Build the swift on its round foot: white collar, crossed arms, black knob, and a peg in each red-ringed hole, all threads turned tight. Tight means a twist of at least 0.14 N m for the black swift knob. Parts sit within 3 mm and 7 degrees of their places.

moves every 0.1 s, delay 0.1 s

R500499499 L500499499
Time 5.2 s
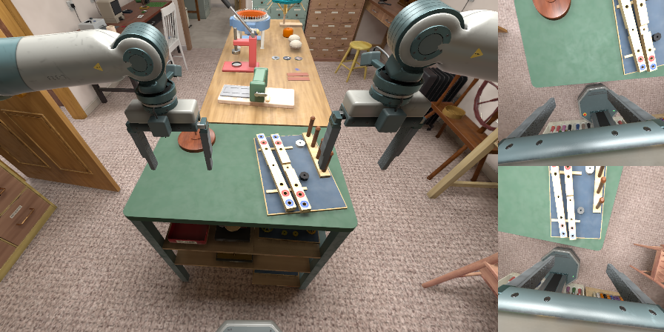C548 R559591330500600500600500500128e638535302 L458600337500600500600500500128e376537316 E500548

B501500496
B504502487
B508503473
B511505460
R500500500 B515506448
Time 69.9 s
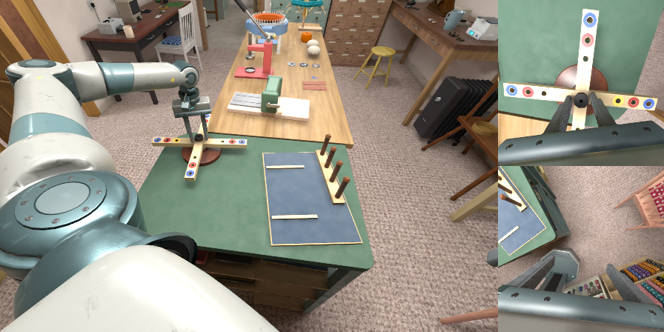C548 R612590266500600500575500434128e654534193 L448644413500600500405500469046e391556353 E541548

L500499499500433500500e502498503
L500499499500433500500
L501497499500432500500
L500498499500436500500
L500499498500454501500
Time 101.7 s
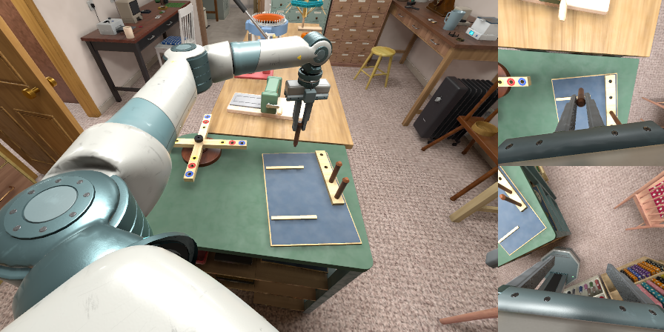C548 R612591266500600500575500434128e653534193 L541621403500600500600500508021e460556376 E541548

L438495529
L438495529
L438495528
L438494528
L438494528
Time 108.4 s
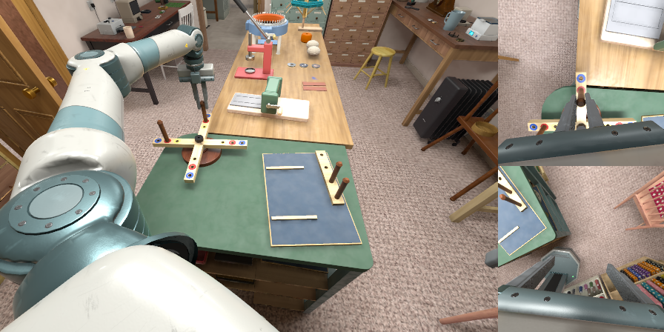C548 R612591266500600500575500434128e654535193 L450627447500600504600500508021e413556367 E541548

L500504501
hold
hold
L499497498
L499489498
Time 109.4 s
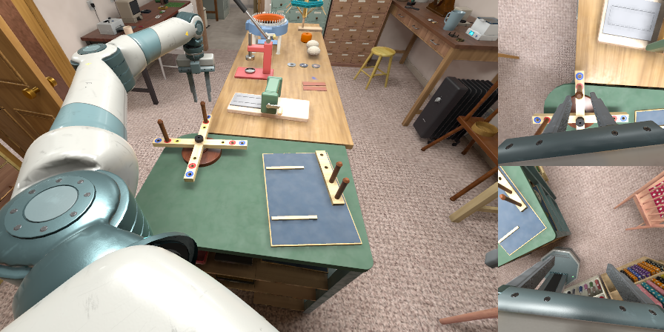C548 R612591266500600500575500434128e654535193 L451619447500600500600500508047e416554368 E541548

L556491463
L561499461e508500504
L562502460e513500505
L562503460
L562502459
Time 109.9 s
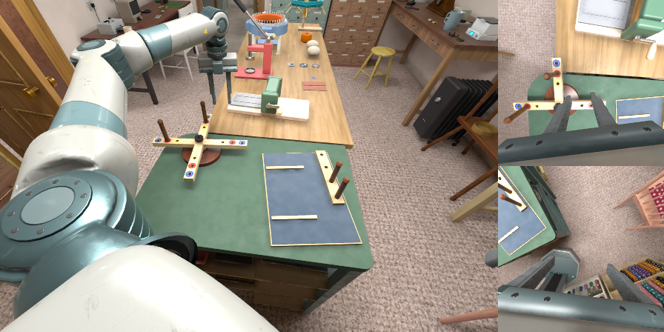C548 R612591266500600500575500434128e654535193 L475613432499600501600501508047e417552368 E541548

L561503459
L562502460
L561502460
L562502460
L561503460e540501510
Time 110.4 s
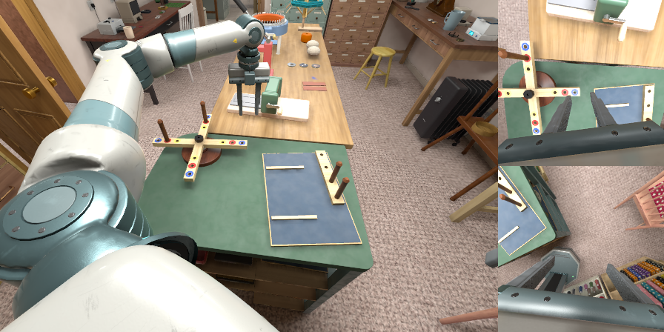C548 R612591266500600500575500434128e654534193 L501615416499600500600500508047e426553372 E541548

L561503460
L561502461
L561502460
L561502460
L561502460
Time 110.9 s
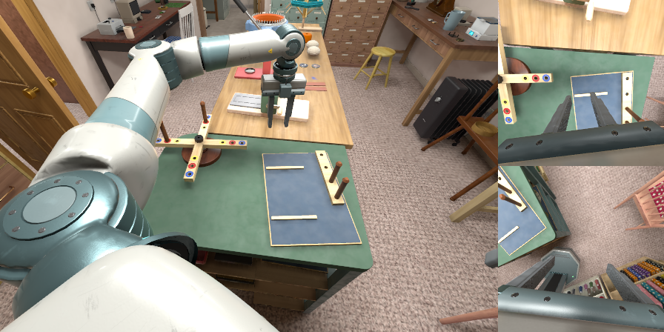C548 R612591266500600500575500434128e654535193 L527617400499600500600501509047e443554376 E541548

L561502461
L561503461
L561503461e558502496
L561503460e561501493
L560503461e561501490
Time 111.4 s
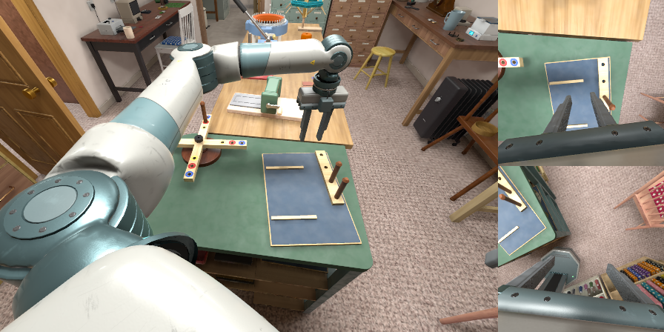C548 R612591266500600500575500434128e653535193 L553618383499600500600501508047e466556376 E541548

L557508463e557503488
L551515466e553509486
L535520476
L519521487
L505516496
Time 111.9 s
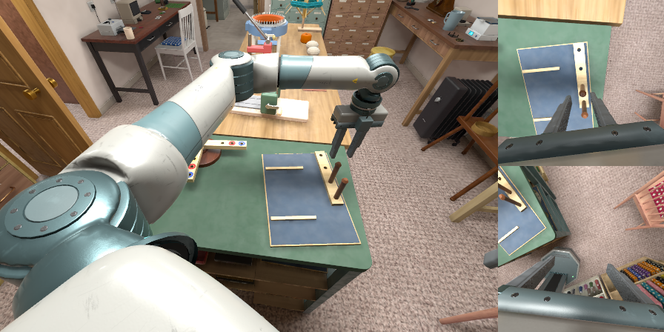C548 R611592266500600500575500434128e653535193 L574625370499600500600501508047e488558372 E541548

hold
hold
hold
hold
hold
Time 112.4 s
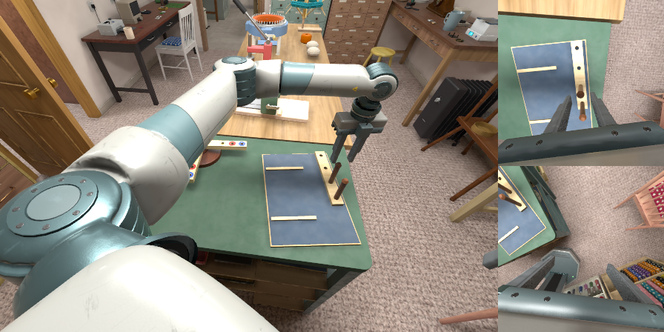C548 R612592266500600500575500434128e653535193 L575628370500600500600500508047e490561371 E541548

hold
L498499501
hold
L498500501
hold
hold
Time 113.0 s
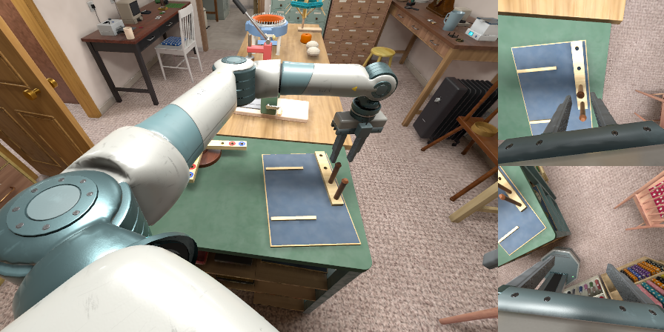C548 R612592266500600500575500434128e653535193 L575628370500600500600500508047e490561371 E541548

L499504500
L498510500
L498520499
L499527499
L499527499
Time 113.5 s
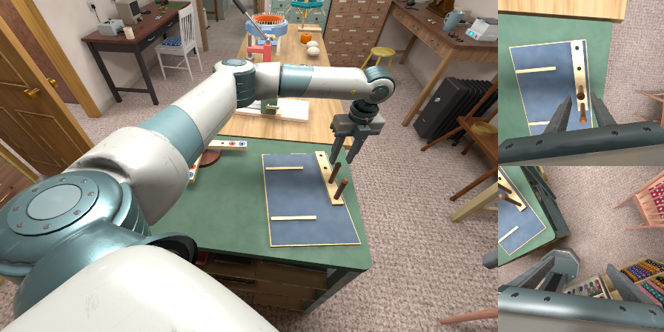C548 R612592266500600500575500434128e653535193 L575630370500600500600500508047e490562371 E541548

L499522499
L499513499
hold
hold
L499499500500500500460
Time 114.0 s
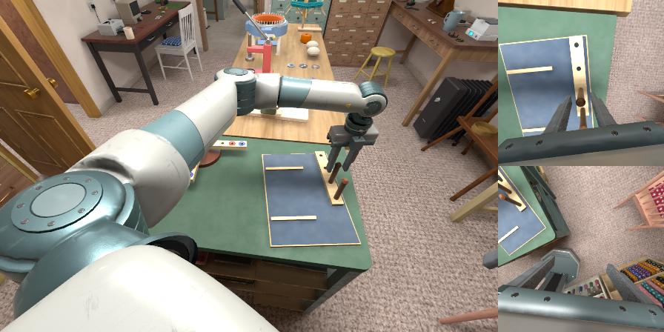C548 R611592266500600500575500434128e653535193 L575640370500600500600500508047e490567370 E541548

L499499500500500500460
L499499500500500500471
hold
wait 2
L499491500
L498481500
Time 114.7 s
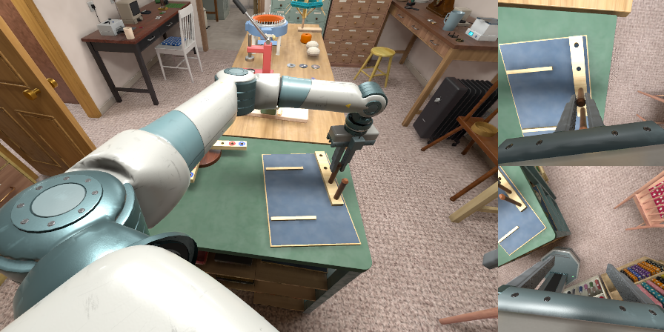C548 R612592266500600500575500434128e653535193 L575640370500600500600500508020e490567370 E541548

L493464500
L485455500
L467459501
L449472503
L436485505
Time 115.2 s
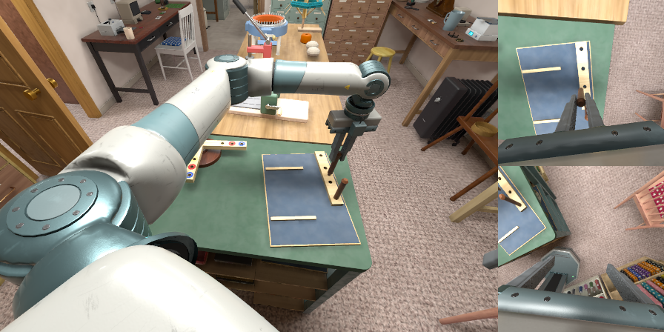C548 R611593266500600500575500434128e653535193 L569626370500600501600500508020e485560373 E541548

L430492506
L429495505
L430496505
L431495504
L431495505
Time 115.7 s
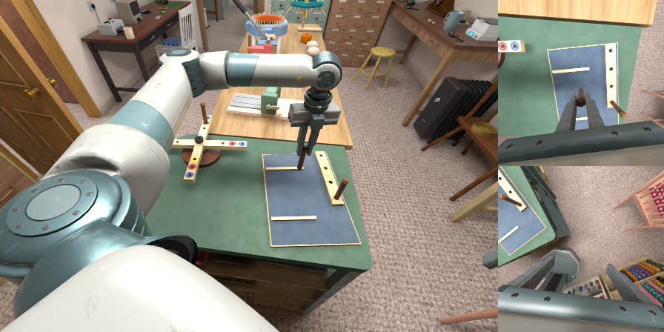C548 R612592266500600500575500434128e654535193 L541623373500600500600500508020e458559376 E541548

L430495504
L430495505
L430495504
L431495504e436491482
L431495504
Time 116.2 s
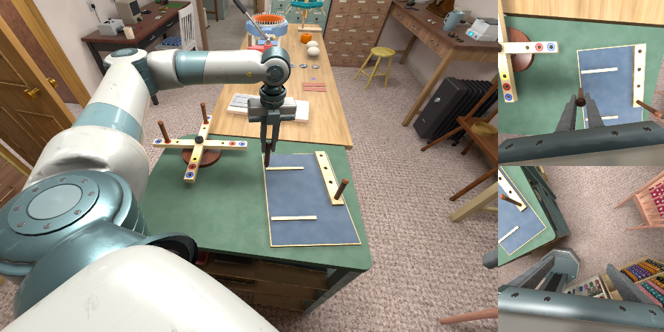C548 R612592266500600500575500434128e654535193 L512621375500600500600500508020e429557373 E541548

L431494505
L431494504
L431494504
L431495504
L431495505
